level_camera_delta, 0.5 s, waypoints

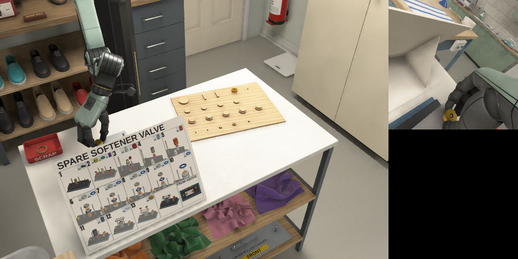R -335 887 957, 1 100 0, -63 1 -78, 18, tips 19 37 148, 31 74 150, 8 75 149, -13 51 68. Base. Camera 1042, -1 66 75, 100 1 0

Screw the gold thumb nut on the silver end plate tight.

R500500500501529501501t500499500i500501500m500501500r500500500 B500500500
